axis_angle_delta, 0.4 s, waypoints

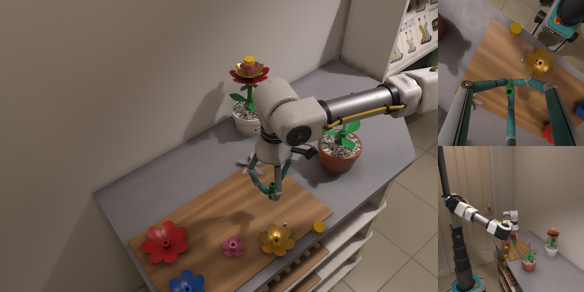R 488 -221 878, 1 0 -100, 6 100 0, 10, tips 0 -13 198, 9 6 198, -9 5 198. Base. Camera 153 191 1593, 55 -43 -71, -68 -73 -8

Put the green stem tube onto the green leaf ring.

position: -0.8 -9.5 12.7; rotation: -0.49 0.87 -0.05 0.5; gripper: 0.0; thumb: 0.0 0.8 -0.3; index: -0.9 -0.7 -0.4; middle: 0.9 -0.7 -0.4
base: 0.0 0.0 0.0
